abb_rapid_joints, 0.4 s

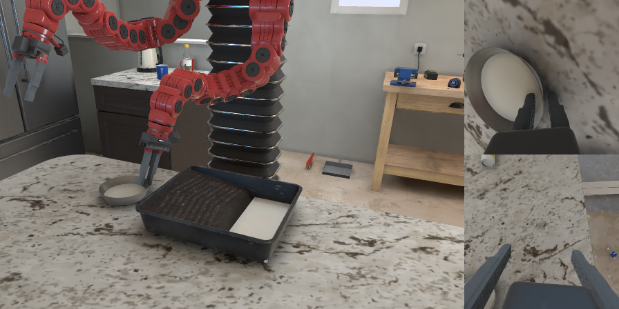R joints 47 28 -28 11 -14 -34 9, 783 -266 292, 49 -6 -87, -14 -99 -1, 80. L joints 4 8 -29 22 -48 -30 -112, 621 -33 26, 36 -15 -92, -86 34 -39, 16. Torso joints 812. Camera 1414 566 507, -85 -35 -38, -39 92 1
T_ROB_R: MoveAbsJ [47.2,27.6,-28.2,11.2,-13.6,-33.6,9.2], vmax, fine, tool0;
T_ROB_R: g_MoveTo 80.0;
T_ROB_L: MoveAbsJ [3.5,7.7,-29.2,22.3,-48.5,-30.5,-112.5], vmax, fine, tool0;
T_ROB_L: g_MoveTo 16.5;
Set_torso [811.7];

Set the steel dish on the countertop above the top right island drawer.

T_ROB_R: MoveAbsJ [47.3,27.5,-28.3,11.2,-13.7,-33.7,9.2], vmax, fine, tool0;
T_ROB_L: MoveAbsJ [-0.4,7.9,-29.5,24.2,-51.0,-32.1,-114.8], vmax, fine, tool0;
T_ROB_L: g_MoveTo 26.2;
